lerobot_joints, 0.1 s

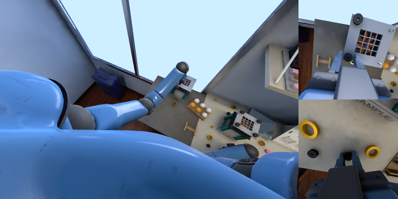R joints 63 -1 93 0 -92 -76, 237 -527 16, 0 0 -100, 22 -97 0, 25. L joints -29 35 74 -5 -93 15, 626 -67 211, 29 -6 -96, -23 -97 -1, 38. Torso joints 766. Base. Camera 90 17 871, 43 12 -89, 28 -96 0
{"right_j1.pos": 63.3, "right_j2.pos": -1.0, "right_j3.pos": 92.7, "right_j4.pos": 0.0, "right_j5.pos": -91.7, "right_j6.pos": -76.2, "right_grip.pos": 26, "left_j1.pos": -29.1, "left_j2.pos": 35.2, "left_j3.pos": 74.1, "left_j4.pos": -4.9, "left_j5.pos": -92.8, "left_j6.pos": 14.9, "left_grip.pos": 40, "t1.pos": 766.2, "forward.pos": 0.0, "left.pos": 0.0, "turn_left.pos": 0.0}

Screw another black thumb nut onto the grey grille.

{"right_j1.pos": 63.2, "right_j2.pos": -1.2, "right_j3.pos": 93.0, "right_j4.pos": 0.0, "right_j5.pos": -91.8, "right_j6.pos": -76.2, "right_grip.pos": 1, "left_j1.pos": -29.2, "left_j2.pos": 35.9, "left_j3.pos": 75.6, "left_j4.pos": -5.1, "left_j5.pos": -95.1, "left_j6.pos": 15.3, "left_grip.pos": 43, "t1.pos": 766.2, "forward.pos": 0.0, "left.pos": -0.1, "turn_left.pos": 0.0}
